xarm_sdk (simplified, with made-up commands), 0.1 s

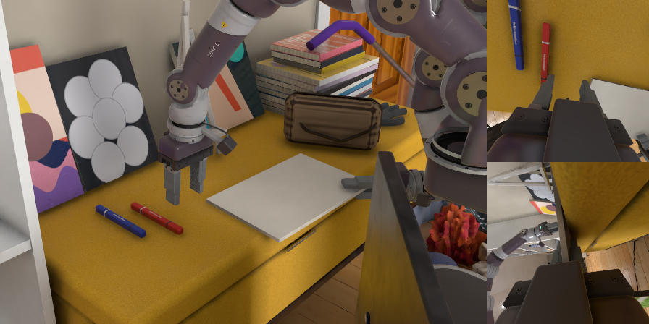R 348 15 6, 69 73 0, 0 -1 -100, 12. L 531 314 54, 9 0 -100, -2 -100 0, 52. Camera -179 974 612, 58 -68 -46, -75 -66 2
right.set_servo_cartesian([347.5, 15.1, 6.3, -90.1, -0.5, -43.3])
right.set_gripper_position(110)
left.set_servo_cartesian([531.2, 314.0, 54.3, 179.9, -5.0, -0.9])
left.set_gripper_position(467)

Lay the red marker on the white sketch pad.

right.set_servo_cartesian([347.8, 15.2, 6.4, -89.8, -0.6, -43.3])
right.set_gripper_position(3)
left.set_servo_cartesian([554.4, 354.7, 47.6, 180.5, -5.2, -0.5])
